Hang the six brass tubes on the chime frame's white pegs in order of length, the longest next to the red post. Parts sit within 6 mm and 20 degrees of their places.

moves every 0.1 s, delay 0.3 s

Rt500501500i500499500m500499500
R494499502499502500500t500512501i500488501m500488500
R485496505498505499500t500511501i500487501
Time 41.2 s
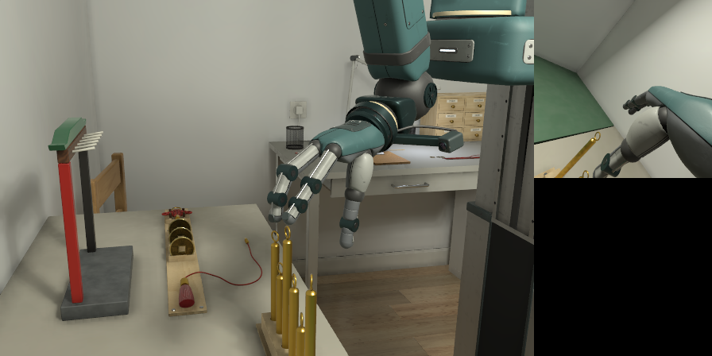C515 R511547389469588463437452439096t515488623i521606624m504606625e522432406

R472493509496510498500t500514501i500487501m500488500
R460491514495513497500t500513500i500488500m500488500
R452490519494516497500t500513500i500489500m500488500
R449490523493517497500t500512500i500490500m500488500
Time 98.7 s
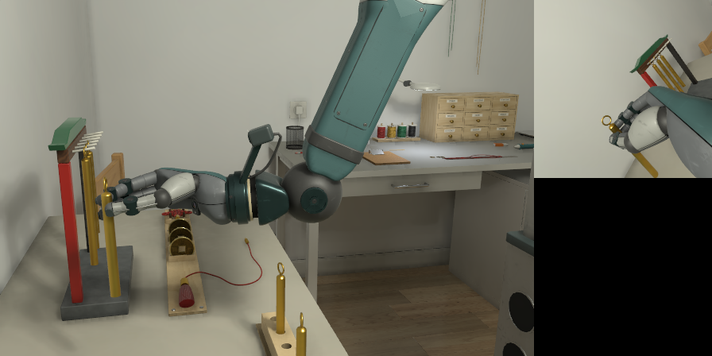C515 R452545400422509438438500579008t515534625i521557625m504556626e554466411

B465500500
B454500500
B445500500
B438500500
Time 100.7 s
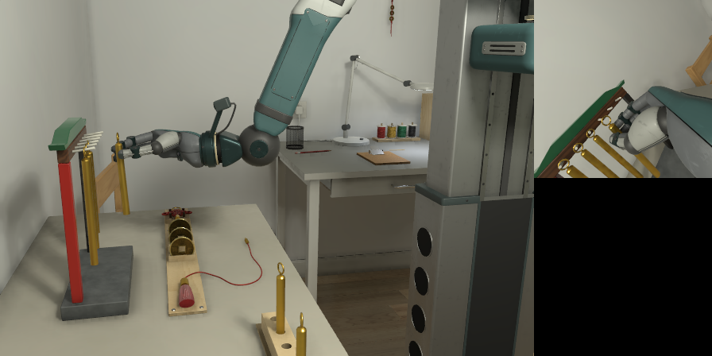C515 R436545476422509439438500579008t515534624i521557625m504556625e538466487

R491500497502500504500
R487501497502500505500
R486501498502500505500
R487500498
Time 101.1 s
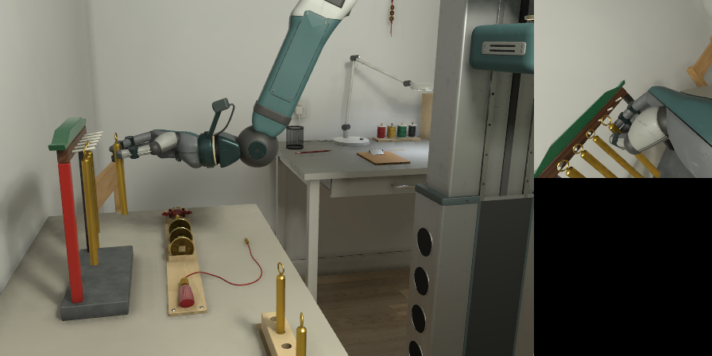C515 R434545476422508438438497578008t515534624i521557625m504556625e538469487

R489500498
R491501498500500500500
R492501499
R492503499
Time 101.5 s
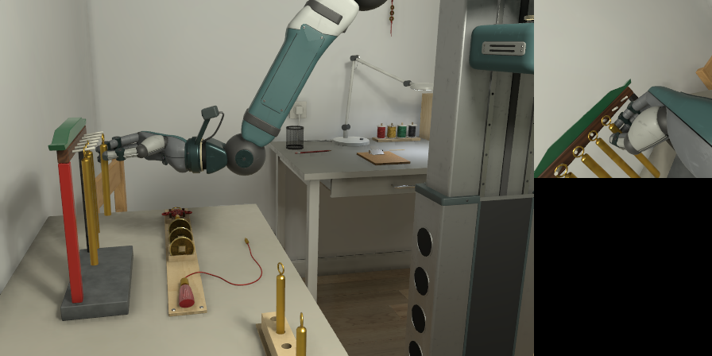C515 R428546475422506438438493578008t515534624i521557625m504556625e538476486

R493502499
hold
hold
hold
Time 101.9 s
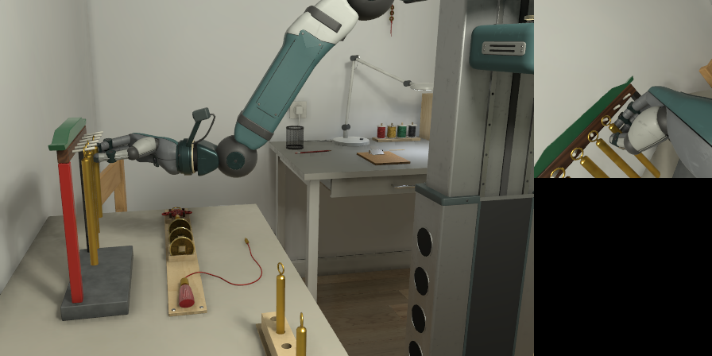C515 R425546474422506438438493578008t515534624i521557625m504556625e539480486

hold
R499501500
R499501500500500500500t499506499i500498500m500497499
R500501500t500502500i500499500m500499500
Rt500499500i500501500m500501500
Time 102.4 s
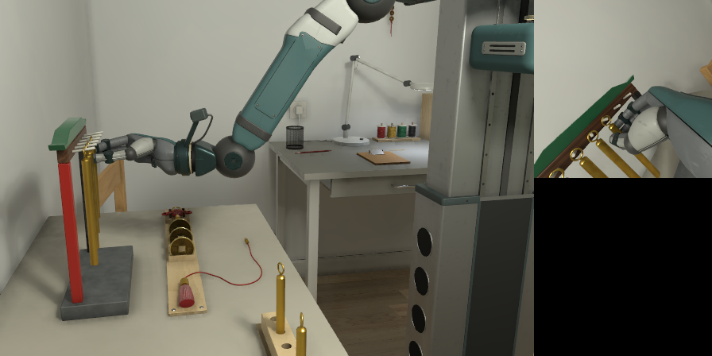C515 R424546474422506438438493578008t515534624i521557625m504556625e539480486

Rt500497500i500503500m500503500
hold
Ri500502500
Rt500500499i500501500m500503500
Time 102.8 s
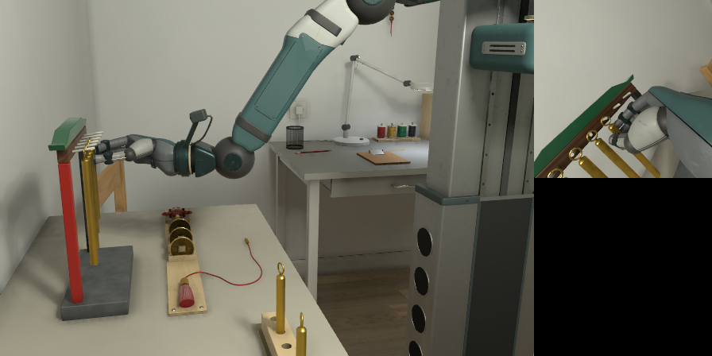C515 R424547474422506438438493578011t515532625i521558625m504557625e539480486

Rt500501500i500501500m500503500
R501500501i500501500
R505500504i500501500
R509500508500501500500
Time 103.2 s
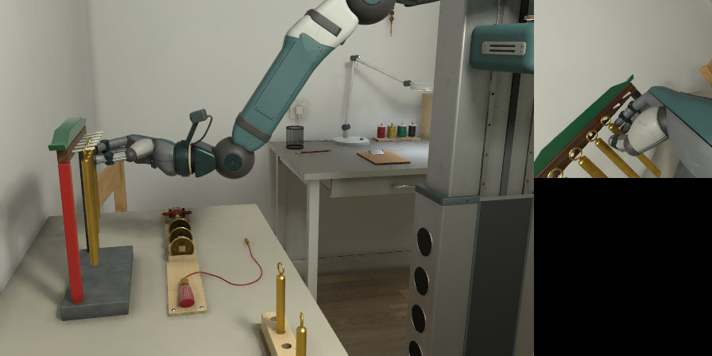C515 R424547474422506438438493578014t515531624i521561625m504561625e539480486

R514500507
R519502503t500497500i500504500m500504500
R528503493500499499500
R537506483500497499500t500497500m500503500
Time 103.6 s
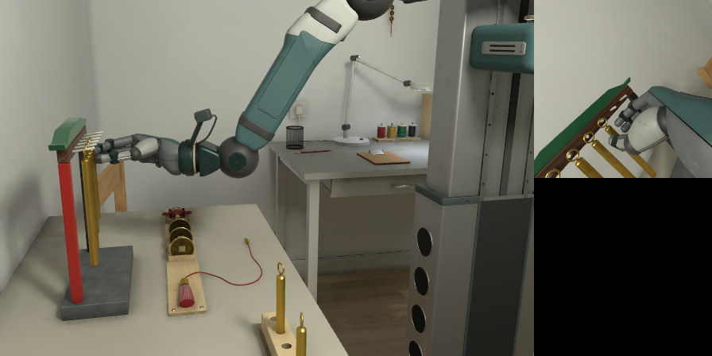C515 R428547477421506439439493579015t515532625i521561625m504562625e538477487

R543507475499496499500
R547508471499495499500
R549508470499494499500
R550508469499494499500
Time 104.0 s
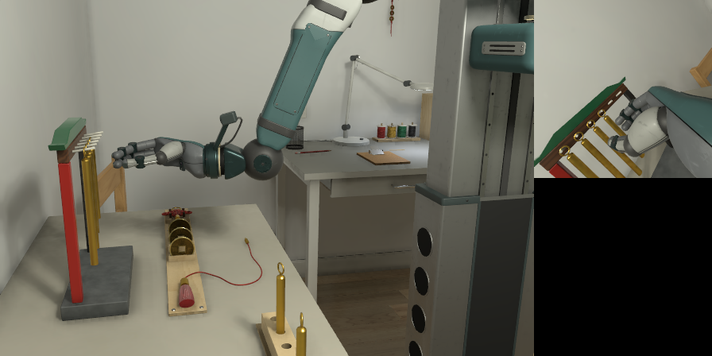C515 R442549471423507436436494577022t515529625i521565625m504565625e538470484

R549508470499494499500
R549508469500493499500
R550509469500493499500
R549509469499493499500
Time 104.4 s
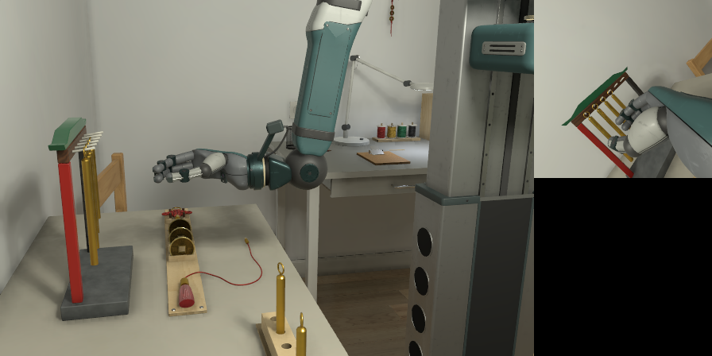C515 R462552460428508431430496572022t515528625i521565625m504565625e538466478

R549508469499492499500
R550508469499492499500
R549509470500491499500
R548510470500491499500
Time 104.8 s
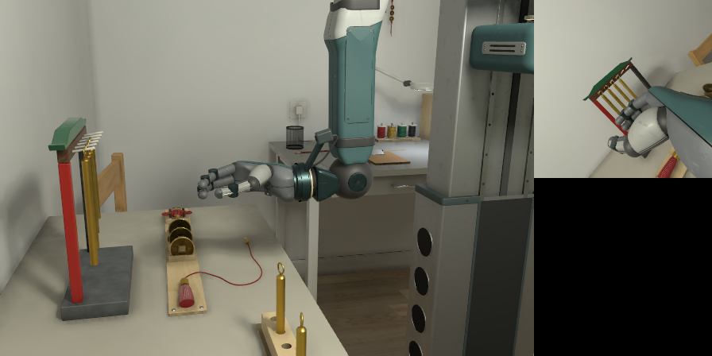C515 R482555448435509424424498565022t515528625i521565625m504565625e540466470

R545515472499491499500
R541522475499492499500
R534528479500493499500
R527531483500494500500
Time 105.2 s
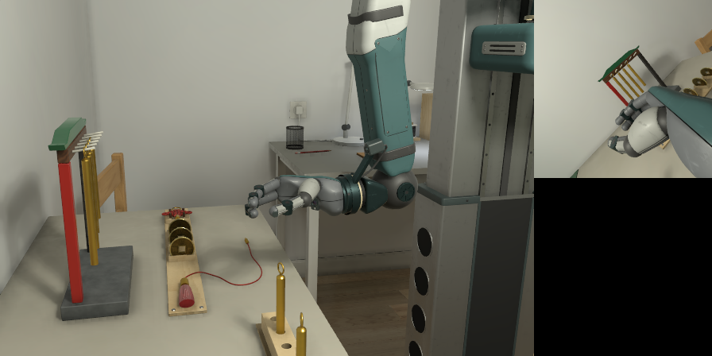C515 R501560436445509417417499555022t515528625i521565625m504565625e543471460

R520528487500495500500
R514521491500497500500
R508511495500498500500
hold
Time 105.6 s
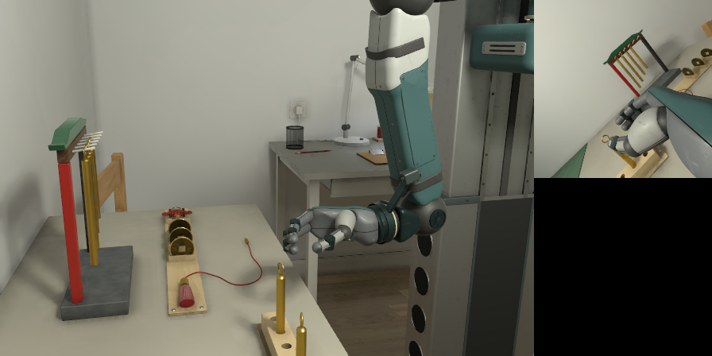C515 R513572429452509413412500548022t515528625i521565625m504565625e547483454

hold
hold
R490504497
R481508493
R475511490
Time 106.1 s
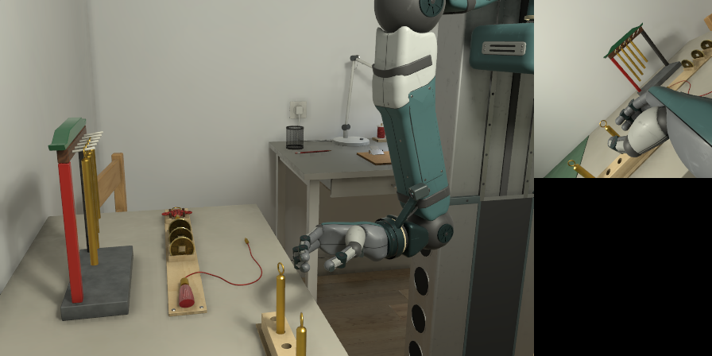C515 R515574428454509412411500546022t515528625i521565625m504565625e548486453

R475511488
R480507487
R487502486500499500500
R492500488501498500500
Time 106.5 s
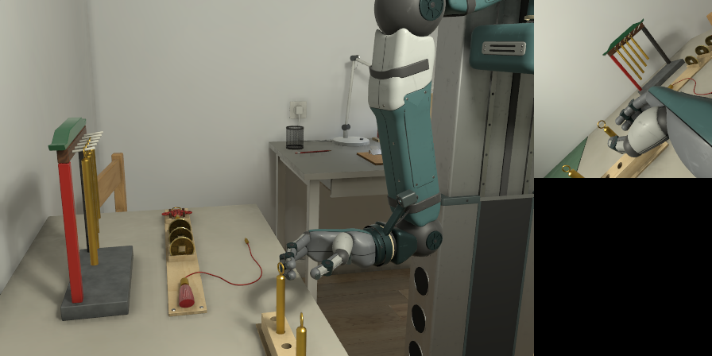C515 R508578425454509412411500547022t515528625i521565625m504565625e548489453

R495500491
R497500495
hold
hold
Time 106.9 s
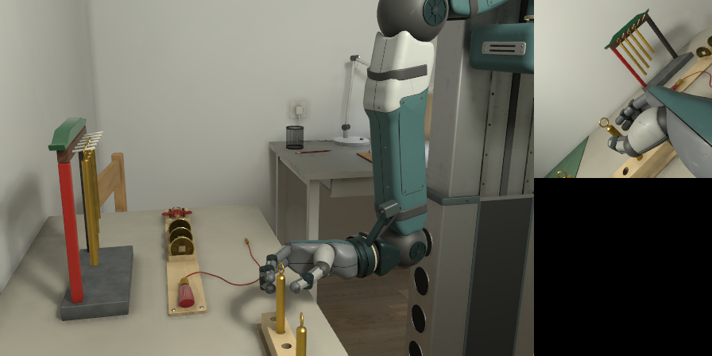C515 R502579419455509411411500545022t515528625i521565625m504565625e549489452

Rt500507500i500495500m500495500
hold
Ri500495500m500495500
Rt500506500i500495500m500494500
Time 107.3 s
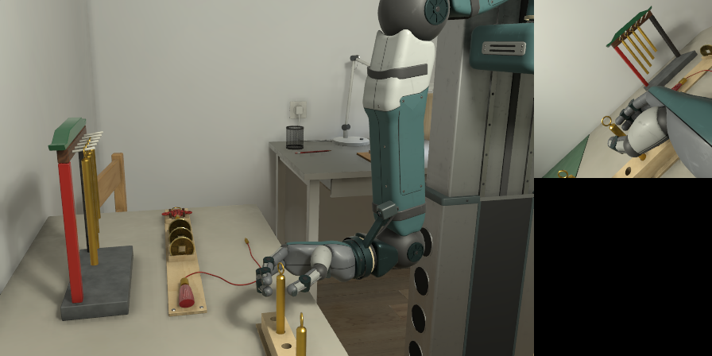C515 R502579418456510411410500544020t515529625i521565625m504565625e549489452

Rt500505500i500495500m500495500
Rt500500499i500496500m500499500
Rt501505498i500498499m500499499
Rt501510496i500496498m500498498
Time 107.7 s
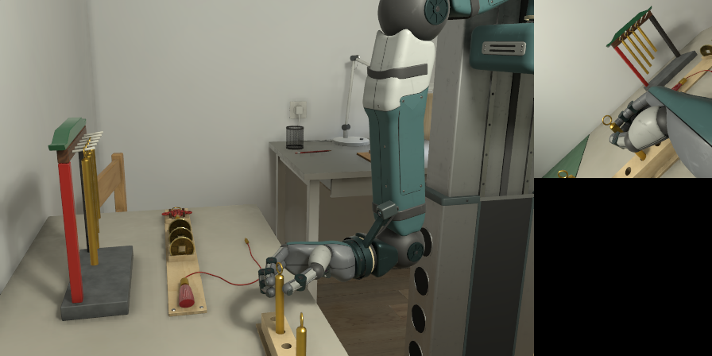C515 R502579418456510411410500545009t515535625i521559626m504559626e549489452

hold
Ri500495498m500497498
Rt501508498
hold
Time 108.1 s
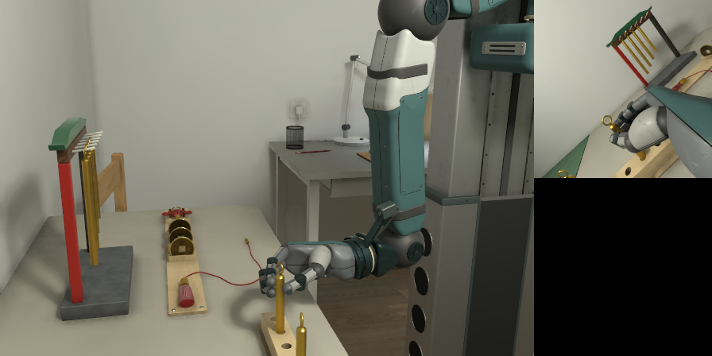C515 R502579418456510411410500545008t515536624i521559625m504559625e549489452

Rm500497499
R500498500
R500491500
R500482500
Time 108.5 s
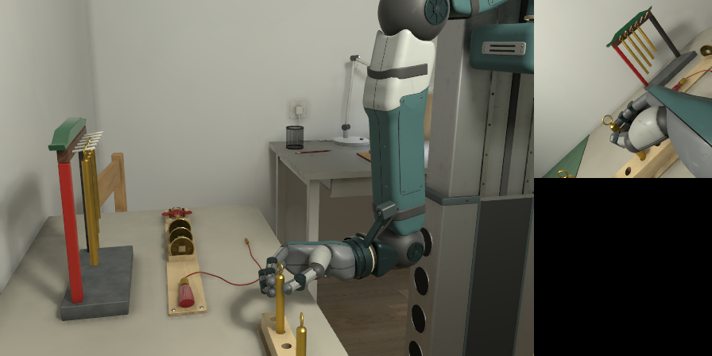C515 R502579418456510411410500545008t515536624i521558625m504559625e549489452

R500474501
R498470503499501500500
R494466506499502500500
R490462509500503500500
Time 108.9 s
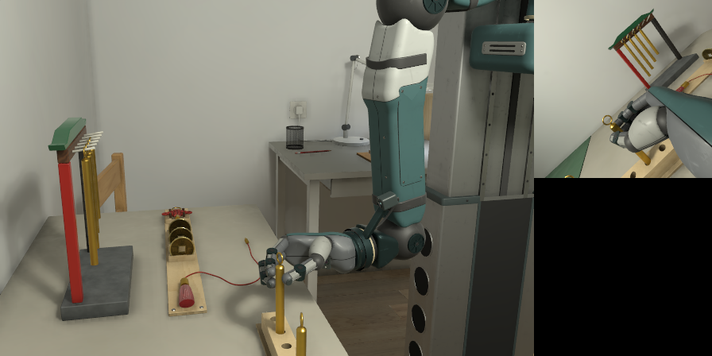C515 R502573419456510411411500545008t515536624i521558625m504559625e548482451

R486459512500503500500
R483459515500504500500
R478465521500506500500
R471472528500507500500
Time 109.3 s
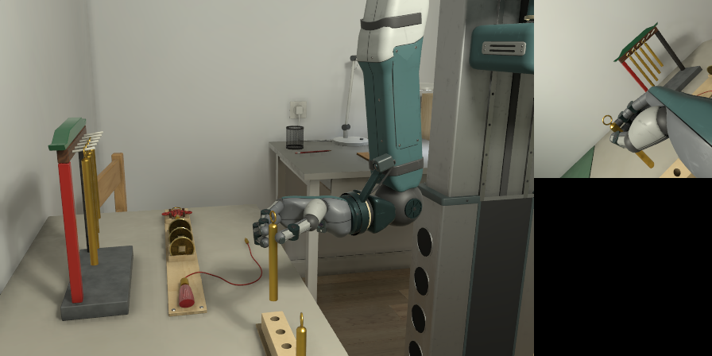C515 R498558422452510413412500548008t515536624i521558625m504559625e545467453

R465483533500509500500
R461490537500509500500
R459496539500510501500
R458499540500510501500
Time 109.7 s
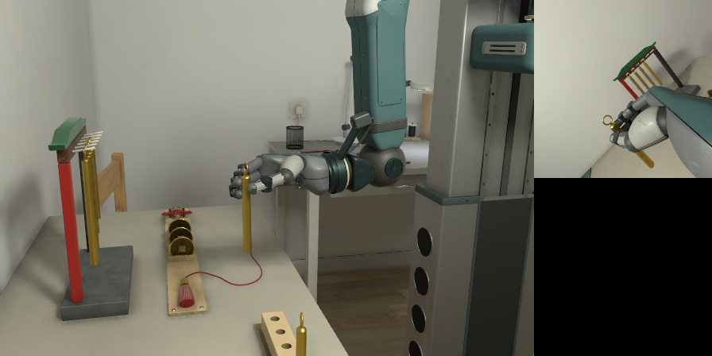C515 R487546433444510418417500556008t515536624i521558625m504559625e543455461

R459500541500509500500
R458500541500509499500
R458500542500509500500
R458500542500508500500
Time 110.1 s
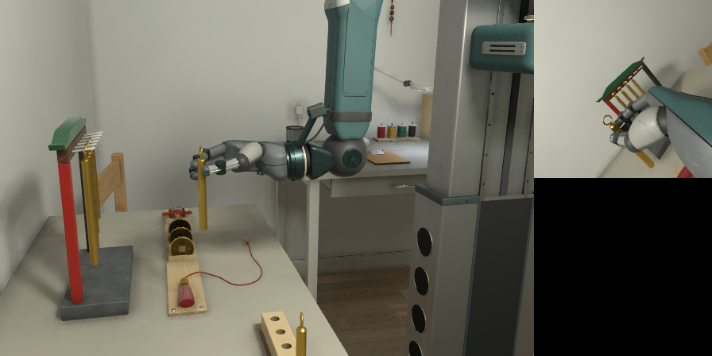C515 R470545449434509426425500566008t515536624i521558625m504559625e540456472

R458500542500508500500
R459500541500508500500
R460500540500507500500
R463500537500506499500
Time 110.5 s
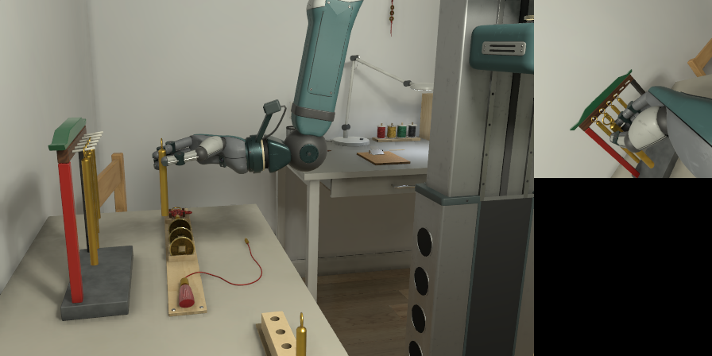C515 R452545465426509434433500574008t515536624i521558625m504559625e538460481

R471499530500505499500
R481500521500503500500
R490500512
R497500505
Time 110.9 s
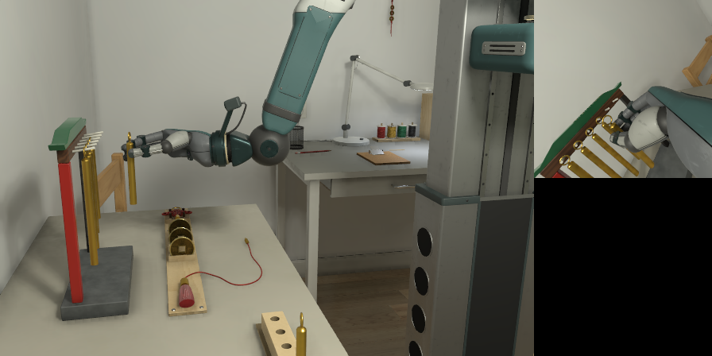C515 R437545480421509440440500580008t515536624i521558625m504559625e538465488

hold
hold
R492500499501500501500
R484501498502500502500
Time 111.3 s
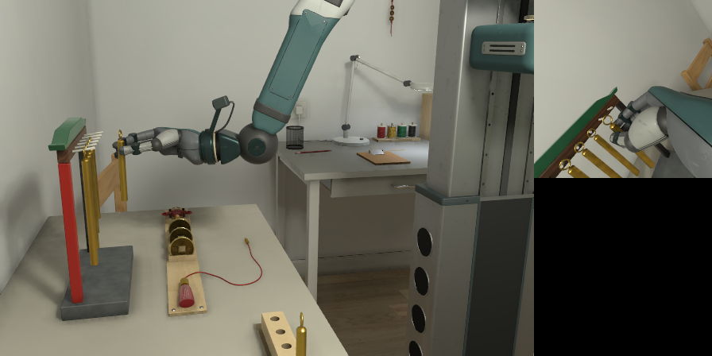C515 R435545483420509441441500581008t515536624i521558625m504559625e538467490

R482501497502500502500
R485501497501500502500
R487501498500500501500
R489502498
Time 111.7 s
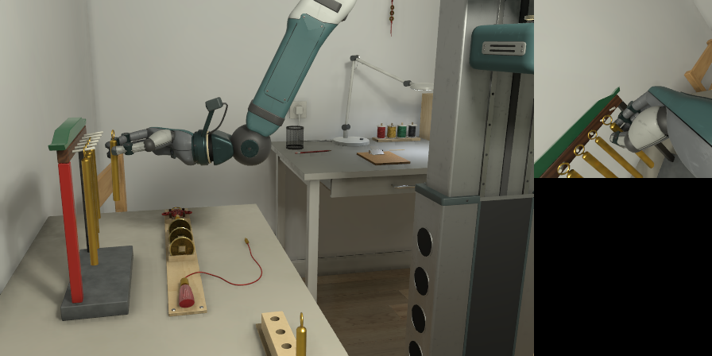C515 R430545482420509441441497580008t515536624i521558625m504559625e538471489

R491502499
R492502499500500500500
hold
hold
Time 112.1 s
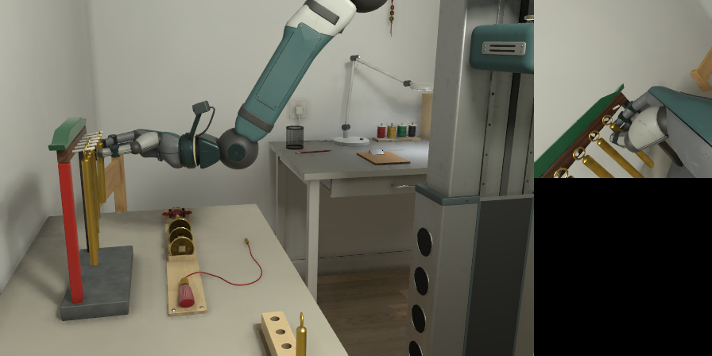C515 R425546481420508441440497580008t515536624i521558625m504559625e538476489

hold
hold
R499500500
R498501499t500506498i500496499m500498499
R498501499t500502500i500499500m500499500
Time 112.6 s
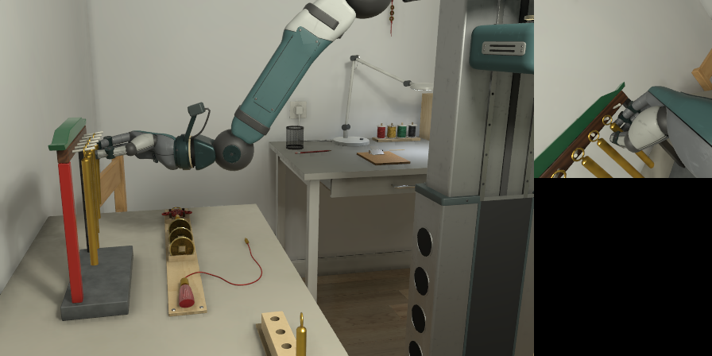C515 R424546481420508441440497580008t515536624i521558625m504559625e538478489

Rt500499500i500501500m500501500
Rt500497500i500503500m500503500
Rm500503500
hold
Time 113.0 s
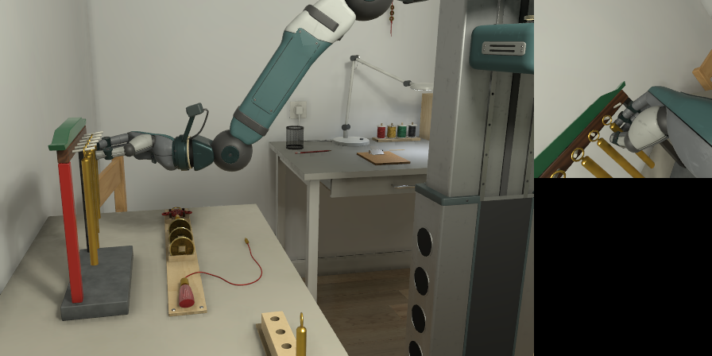C515 R423547481420508440440497580009t515535625i521559626m504559625e539479489

Rt500498500
hold
R501500501
R505500504
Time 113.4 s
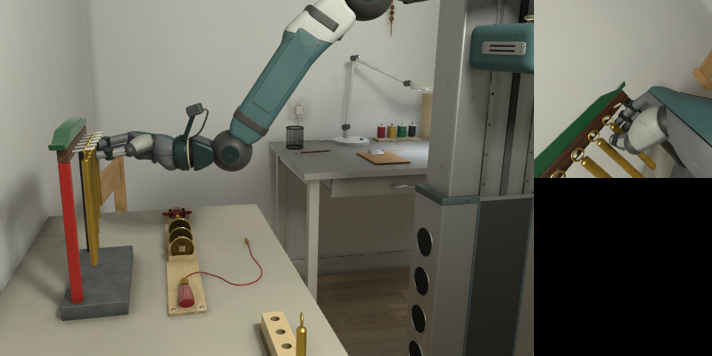C515 R423547481420508440440497580014t515533625i521562625m504562625e539479489

R510500508500501500500
R514500510500501500500
R519502510500502500500t500497500i500504500m500503500
R528506509
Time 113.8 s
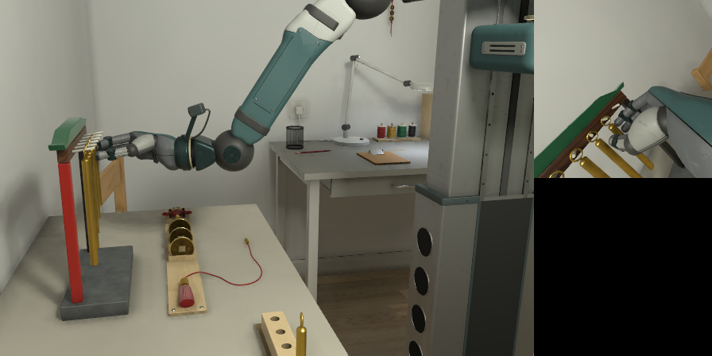C515 R425547482420508441441497581015t515532625i521562625m504562625e538477489

R539509509
R547511509499502499500
R552513508
R553514508499502500500
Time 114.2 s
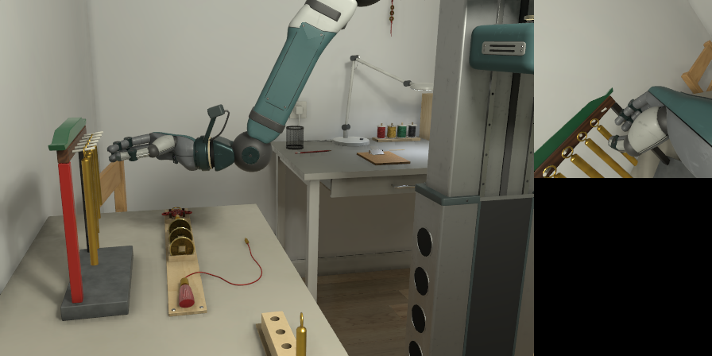C515 R436549487418508443443497582021t515529625i521565625m504565625e538471491

R554515508500502500500
R554514509500502500500
R554514508499502499500
R554514508499502499500
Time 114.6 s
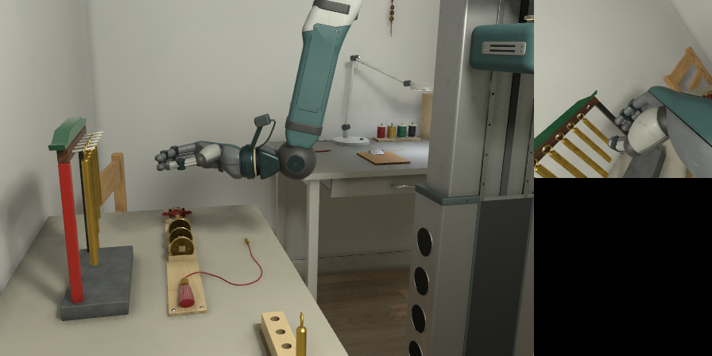C515 R458554490417509445445498583022t515529625i521566625m504565625e538467494

R553515508499502500500
R551519508500503500500
R546524507
R535532505500502500500
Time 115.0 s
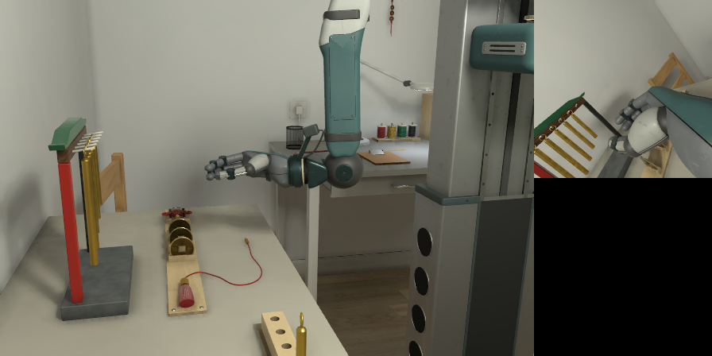C515 R480560494415509448448500585022t515529625i521566625m504565625e538470497

R524537504
R514533502499501500500
R507524501
R503513501
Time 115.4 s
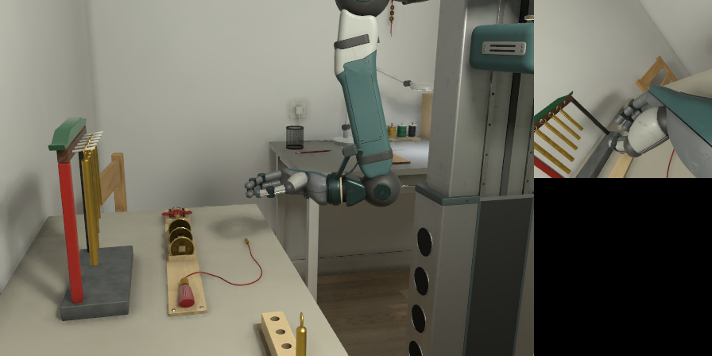C515 R495572496413509451450500587022t515529625i521566625m504565625e540483499

hold
R500500500
hold
hold
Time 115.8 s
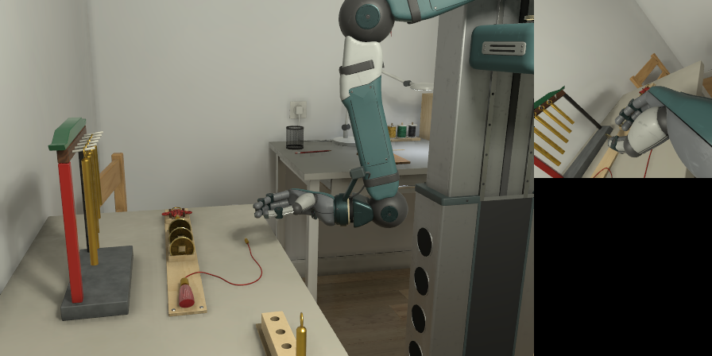C515 R496578497413509451451500587022t515529625i521566625m504565625e542489499

B505500500
B514500500
B525500500
B534500500
B543500500
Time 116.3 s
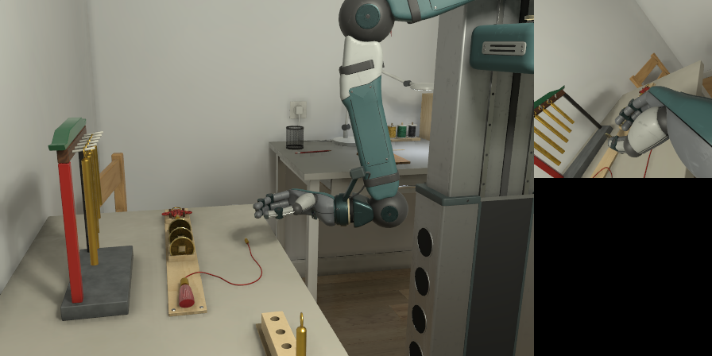C515 R497578495413509451451501587022t515529625i521566625m504565625e542489497

B552500500
B559500500
B565500500
B568500500
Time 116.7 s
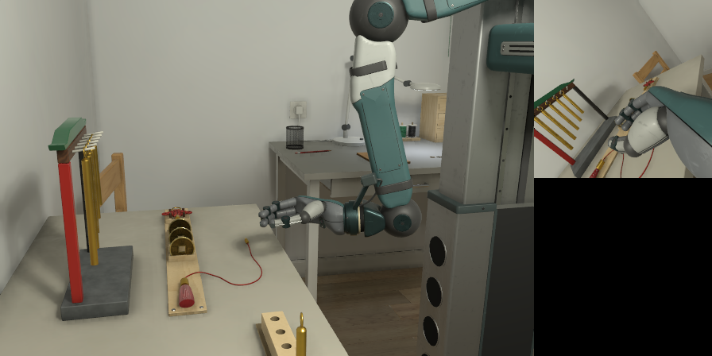C515 R500578479413509451451501587022t515529625i521566625m504565625e546489481

B572500500
B572500500
B573500500
B571500500
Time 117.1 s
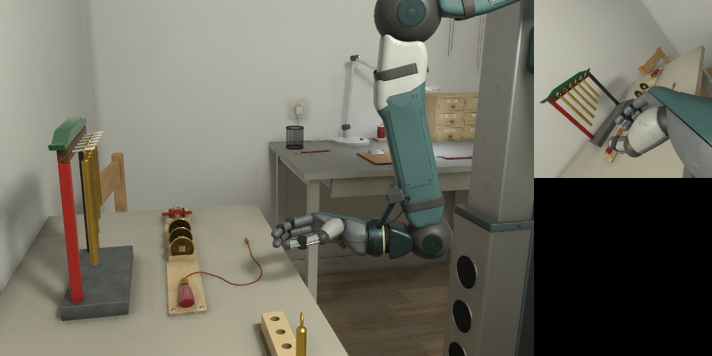C515 R506578451413509451451500587022t515529625i521566625m504565625e551489454

B568500500
B562500500
B557500500
B549500500
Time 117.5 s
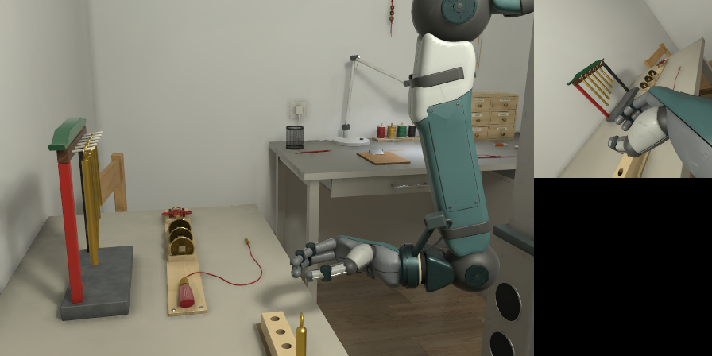C515 R513578423413509451451500587022t515529625i521566625m504565625e558489425

B541500500
B532500500
B522500500
B511500500
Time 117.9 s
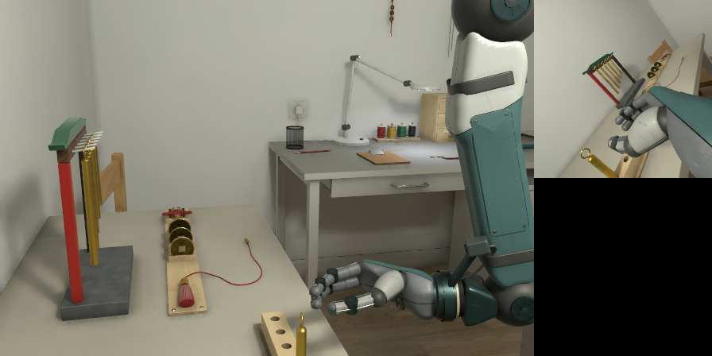C515 R517578402413509451451500587022t515529625i521566625m504565625e562489405

hold
hold
hold
hold
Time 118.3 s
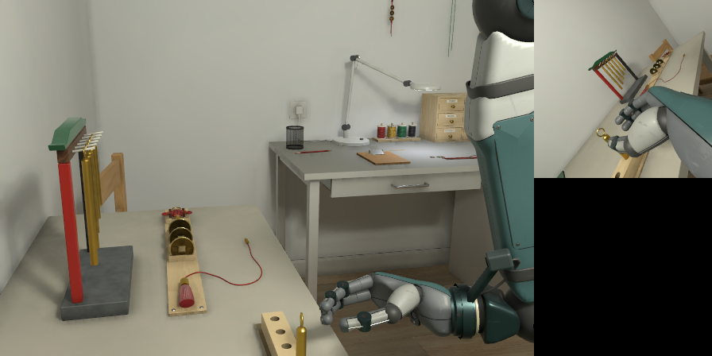C515 R518578396413509451451500587022t515529625i521566625m504565625e563489399

hold
hold
R499501500
R494505498
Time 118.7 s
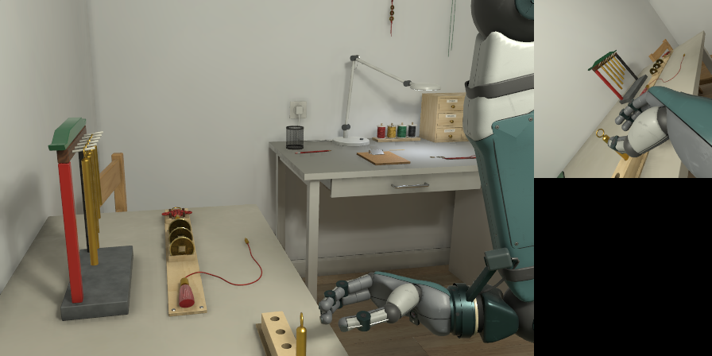C515 R518578396413509451451500587022t515529625i521566625m504565625e563489399

R489510496500499500500
R485512494500498500500
R483510492500498500500
R485506493500498500500
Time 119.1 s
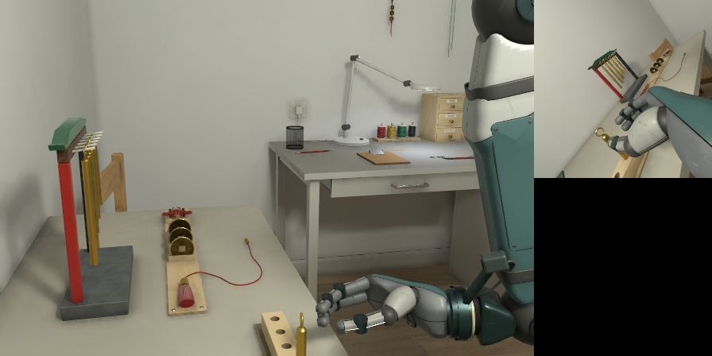C515 R516580396414509450450500587022t515529625i521566625m504565625e564491398

R488502493
R490500494500499500500
R492499495500499500500
hold
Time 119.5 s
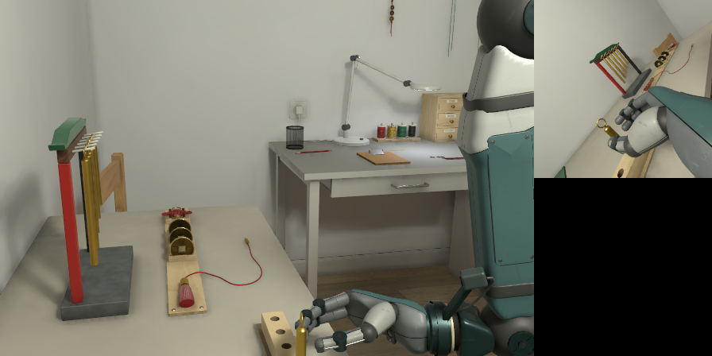C515 R510583393415509448448500585022t515529625i521566625m504565625e564493396

hold
R500500500
Rt500506500i500495500m500495500
hold
